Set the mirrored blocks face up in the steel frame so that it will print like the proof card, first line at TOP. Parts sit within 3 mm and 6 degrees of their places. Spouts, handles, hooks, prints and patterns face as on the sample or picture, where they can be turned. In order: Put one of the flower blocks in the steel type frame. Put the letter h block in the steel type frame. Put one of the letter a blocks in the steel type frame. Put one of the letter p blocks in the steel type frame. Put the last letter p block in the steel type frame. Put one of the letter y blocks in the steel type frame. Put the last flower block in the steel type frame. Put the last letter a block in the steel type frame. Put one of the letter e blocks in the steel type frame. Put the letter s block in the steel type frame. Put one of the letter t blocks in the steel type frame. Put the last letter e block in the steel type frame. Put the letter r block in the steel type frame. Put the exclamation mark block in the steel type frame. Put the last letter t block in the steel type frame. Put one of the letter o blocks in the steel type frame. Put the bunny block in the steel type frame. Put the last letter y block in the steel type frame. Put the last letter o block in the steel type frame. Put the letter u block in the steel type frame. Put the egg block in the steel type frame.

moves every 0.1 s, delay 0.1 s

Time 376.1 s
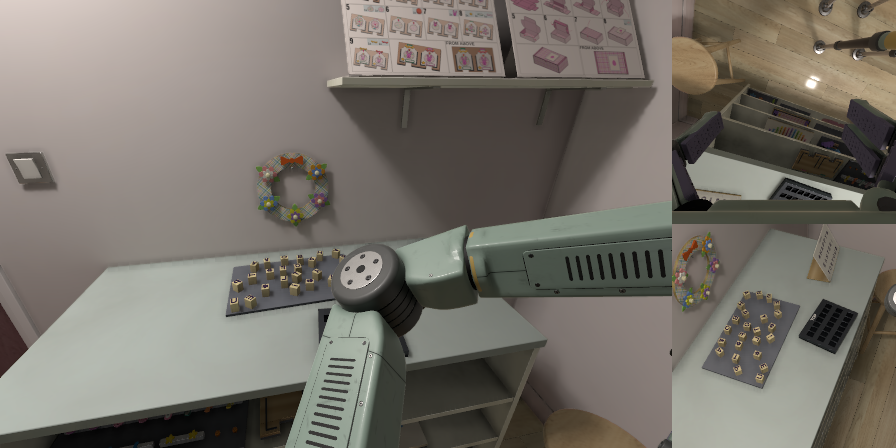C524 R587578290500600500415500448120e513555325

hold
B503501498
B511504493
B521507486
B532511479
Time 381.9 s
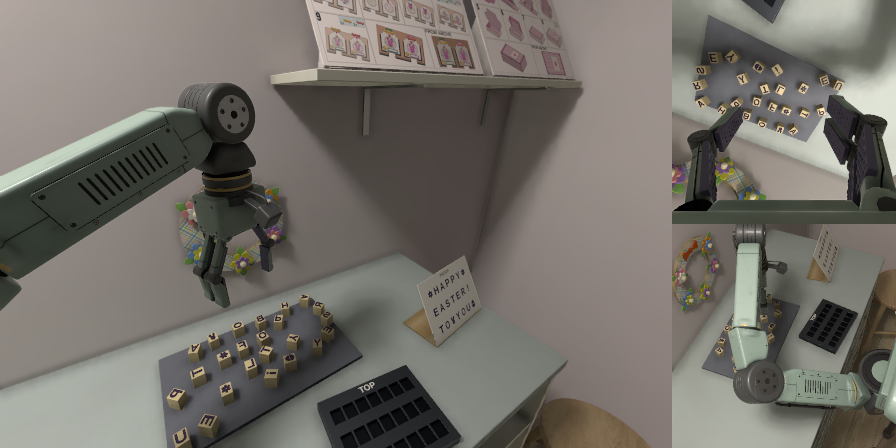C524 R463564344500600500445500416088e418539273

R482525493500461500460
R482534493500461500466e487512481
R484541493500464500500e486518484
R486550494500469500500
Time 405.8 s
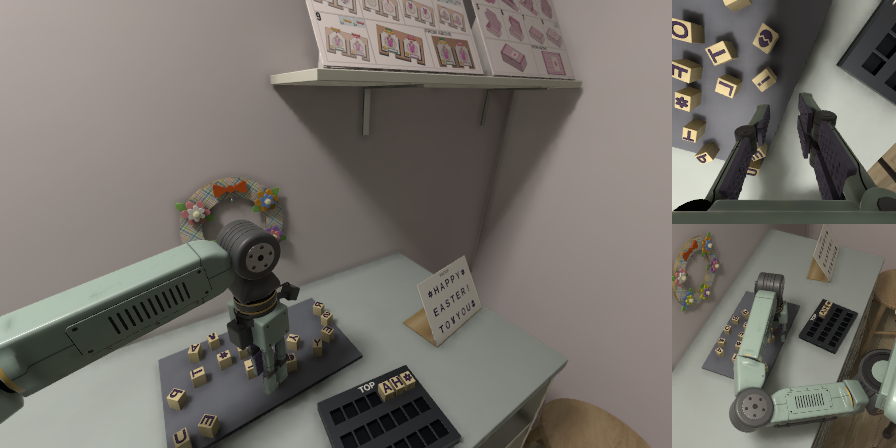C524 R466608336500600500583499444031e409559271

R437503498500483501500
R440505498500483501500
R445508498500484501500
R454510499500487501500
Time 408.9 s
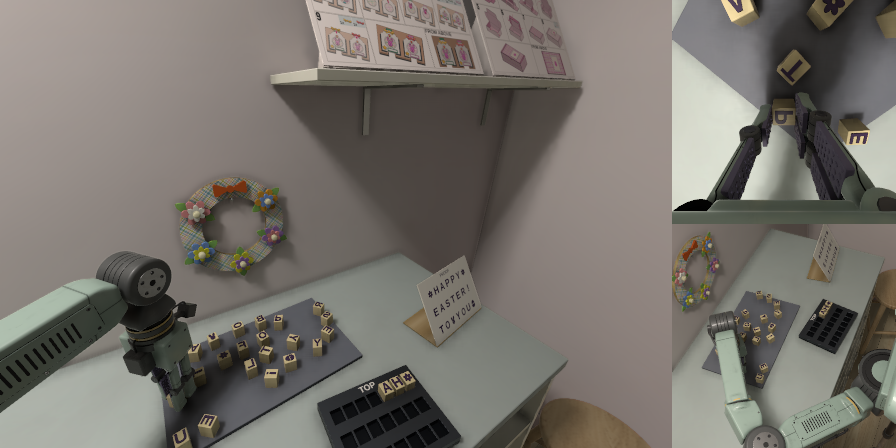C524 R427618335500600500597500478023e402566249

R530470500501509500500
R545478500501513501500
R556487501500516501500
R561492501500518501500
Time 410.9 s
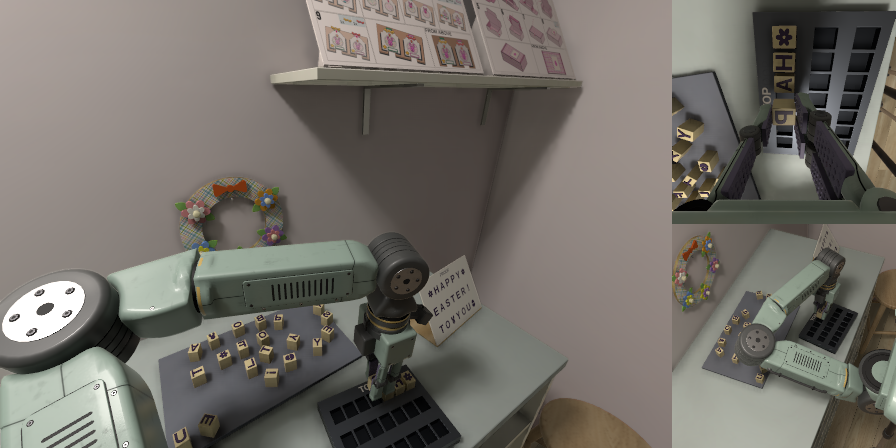C524 R518611335497600507541507409023e434551304

R499506500
R500511500
R500512500
R500511500
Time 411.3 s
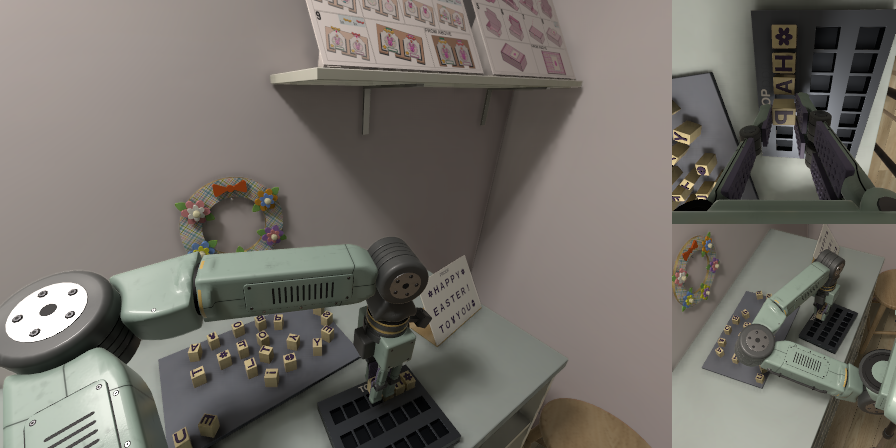C524 R518613335497600506541507409023e433552305

R500510500
R500510500
R499508502497501498500
R499506502493501496500
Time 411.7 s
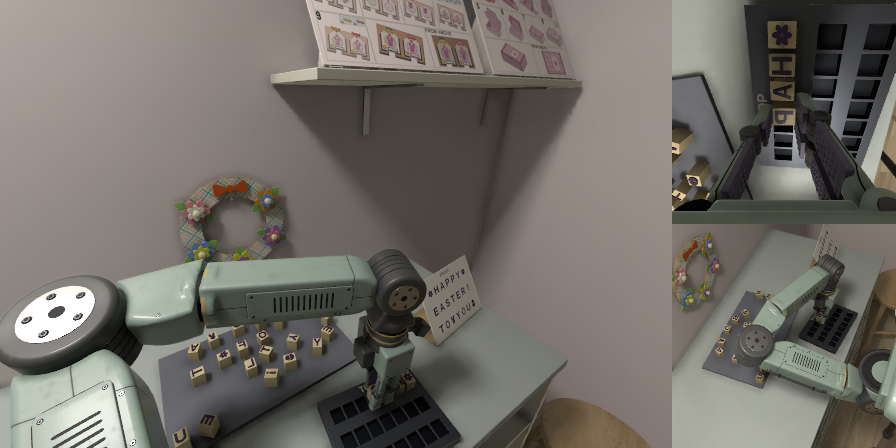C524 R518618335497600507541507409023e433554305

R499503502
hold
hold
R500501500500500500510
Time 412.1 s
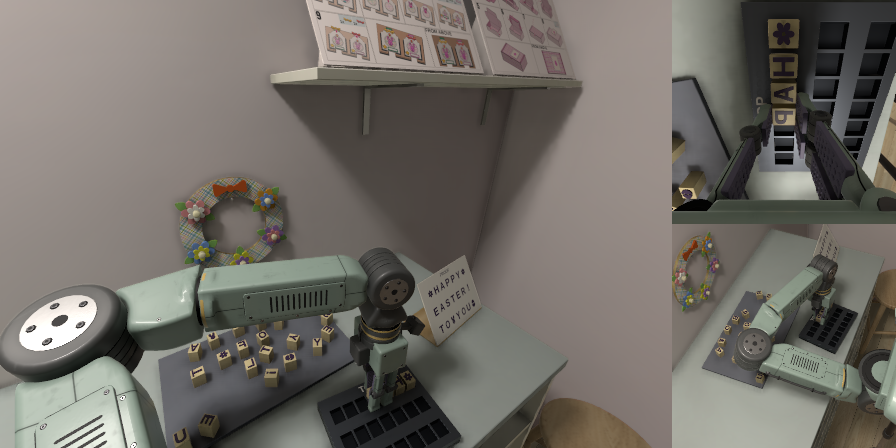C524 R517619336500600500541500409023e432557306

R500501500500500500507
hold
hold
hold
hold
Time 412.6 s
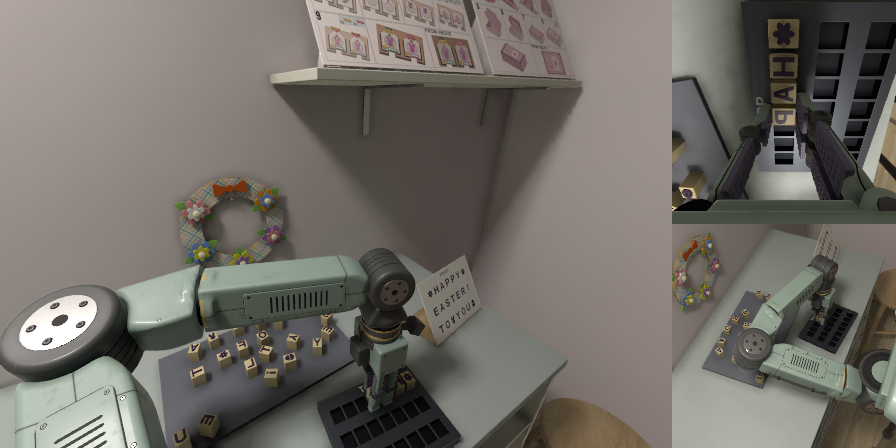C524 R517619336500600500541500409026e432557306

R500498500
R500491500500499500500
R498483502500497500500
R490480509500485500500
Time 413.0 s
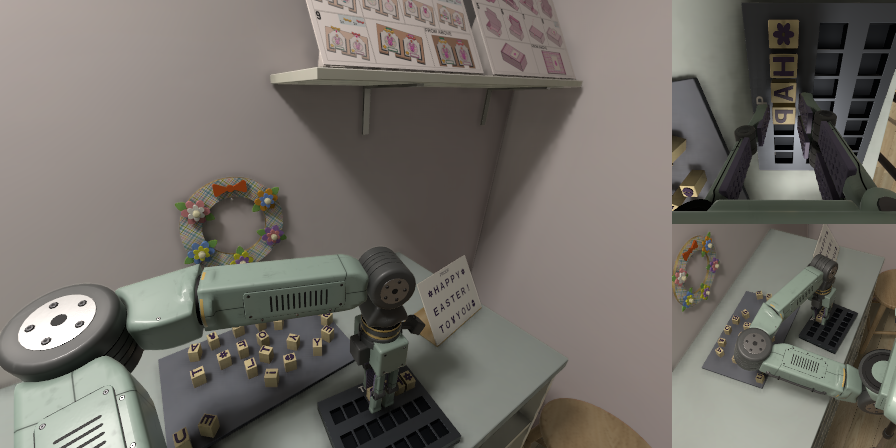C524 R517618336500600500541500409031e432557305

R482481516500472500500
R476486521499464500500
R474490524500461500500e492500492
R474494524500461500500e491510496
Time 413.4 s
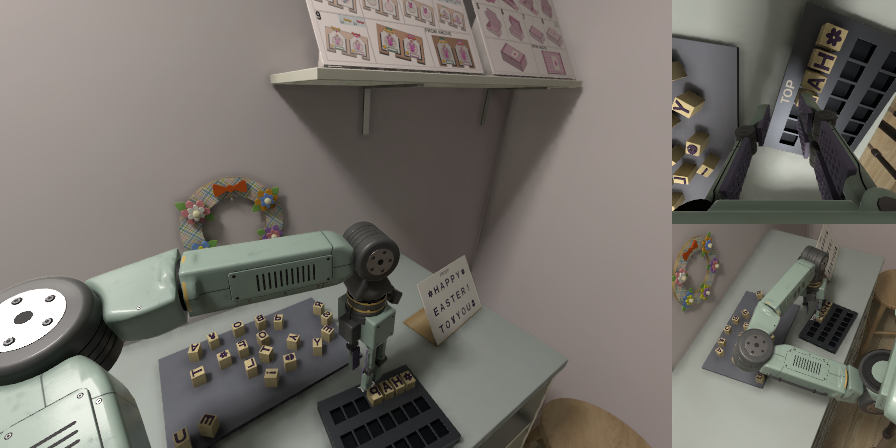C524 R510610342500600500571500430031e430551301

R474496524500460500500e494503495
R474497523500460501500
R474497523500461501500
R474498524501460501500e496503497
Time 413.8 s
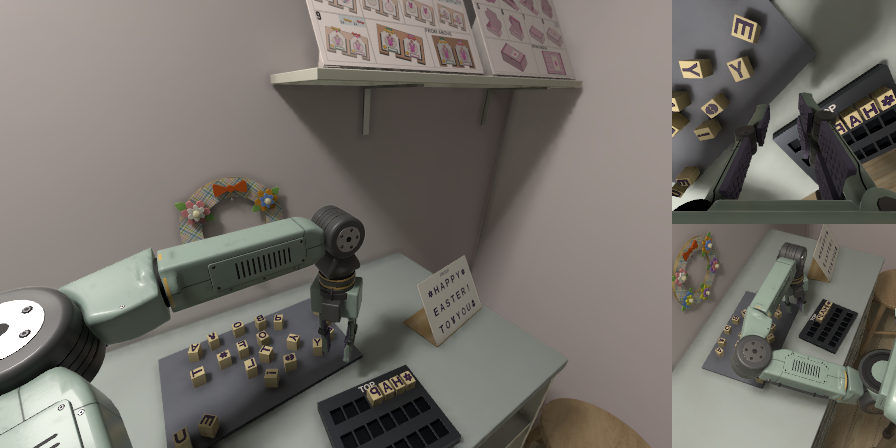C524 R499608353500600500599500484031e427552298

R473500524501460500500e495509500
R474501523500461500500e498502499
R474500523500460500500e501496499
R474501524500460501500
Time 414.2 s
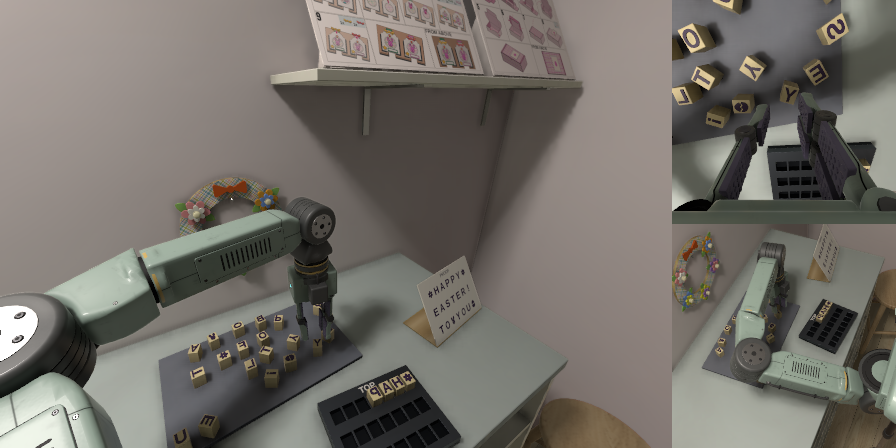C524 R487608363500600500590500543031e426553297

R473502524500459501500
R475503523501460500500
R475504523501461500500
R475506522500463501500
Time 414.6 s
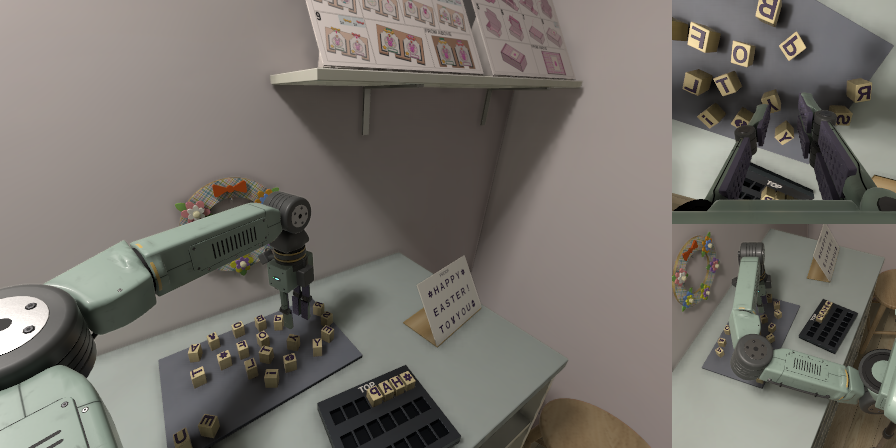C524 R475609374501600500548500588031e427551298

R477508520500466501500
R484509515501475501500
R490509509501485500500
R495506504501492500500
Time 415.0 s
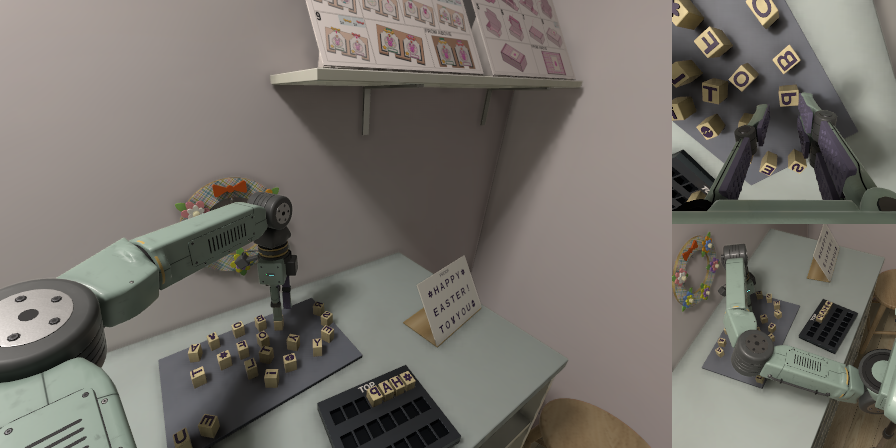C524 R466612382500600499501501600031e429552300

hold
R500500500
hold
hold
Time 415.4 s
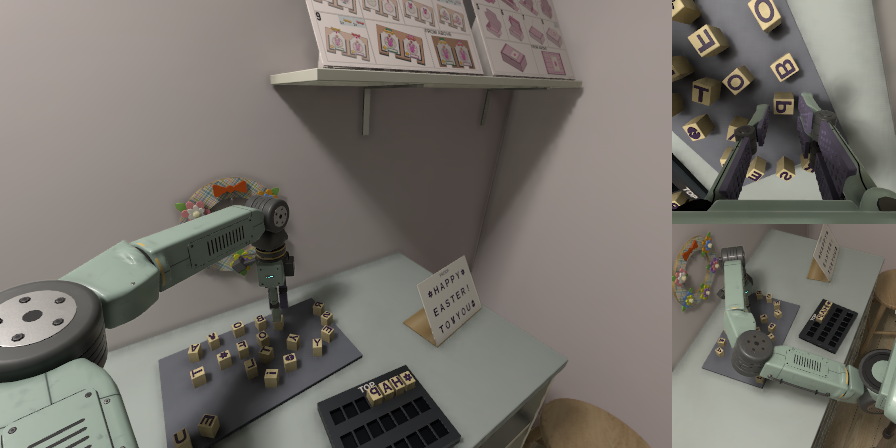C524 R465613383500600500494500600031e429552300

hold
hold
R500500499
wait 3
R500506500499501500500
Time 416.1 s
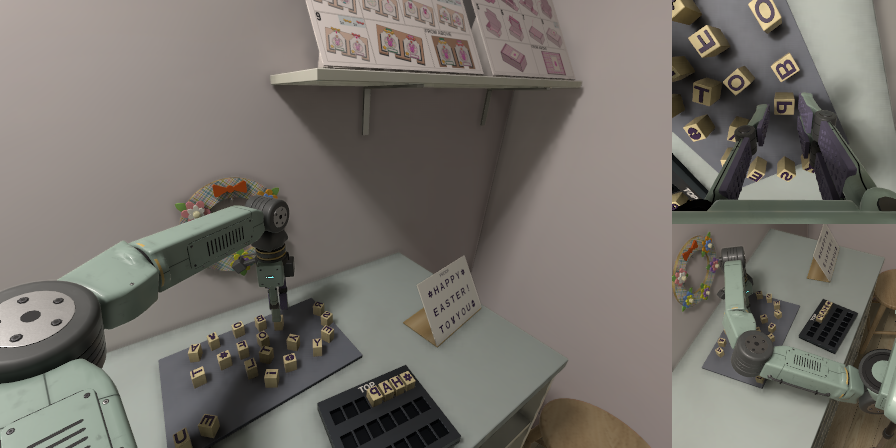C524 R465613383500600500494500600031e429552300

R500513500499502500500
R500515500
R500512500
R500507500
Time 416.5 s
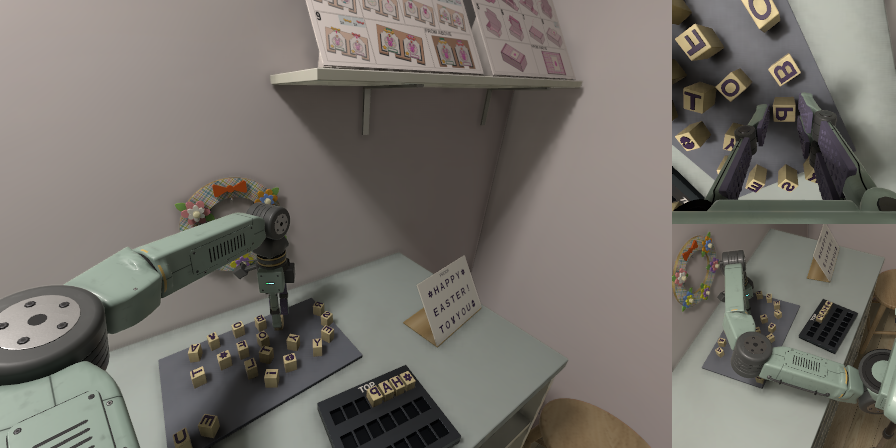C524 R465618383500600499496501600031e428554301

R500503500501500500469
hold
R500499500500500500500
hold
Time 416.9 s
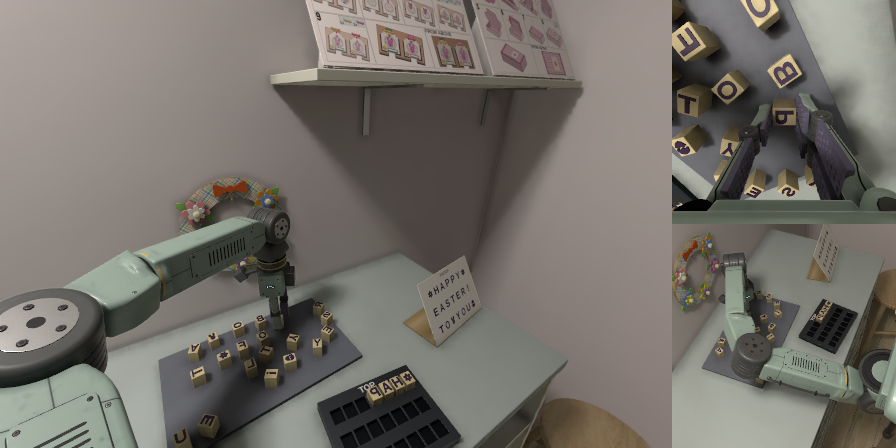C524 R465620383500600500496500600024e428555300

hold
hold
R500499500
R500491500
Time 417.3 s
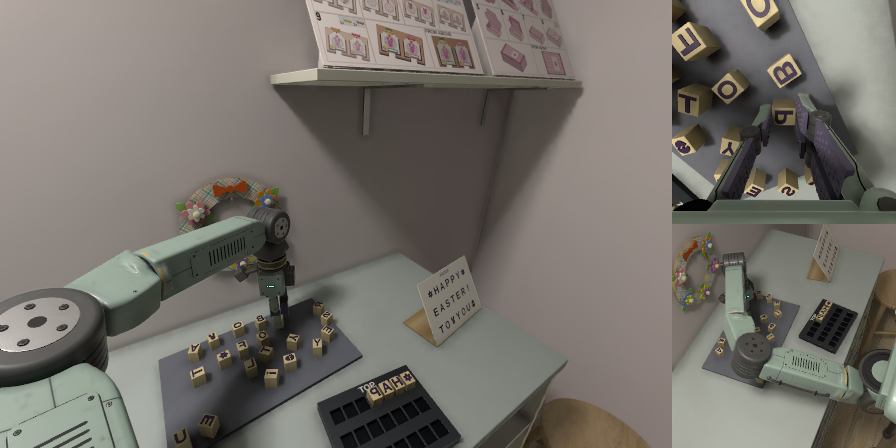C524 R465619383500600500496500600023e428555301

R501481499500502500500
R506474493500511500500
R513472486500521500500e496498495
R519478480501531501500e492507495
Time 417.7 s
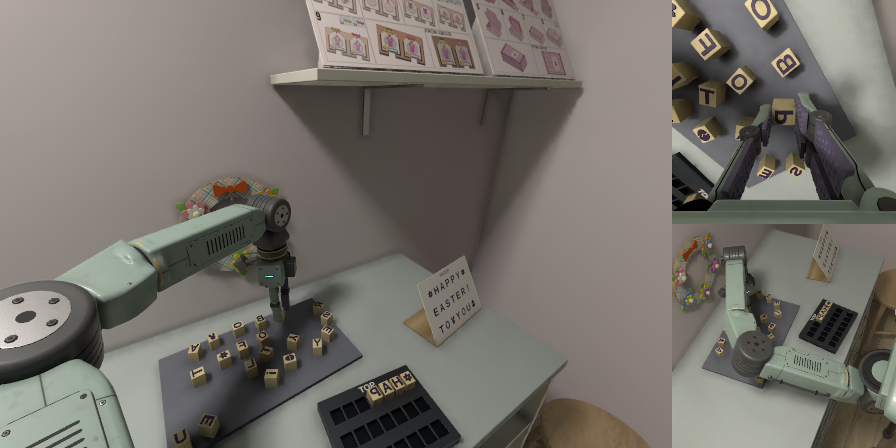C524 R467611381500600500508500600023e428552299

R522488476500537501500e492506494
R524493474500541501500
R525495474500541501500
R524497475500540501500
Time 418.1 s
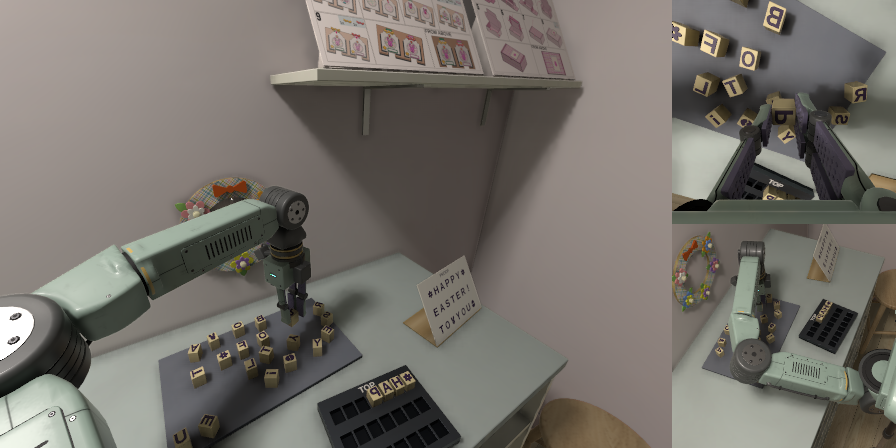C524 R475605372499600502554499584023e425553296

R524498475500540501500
R525499474500541501500
R524499474500541501500
R524500474499540502500
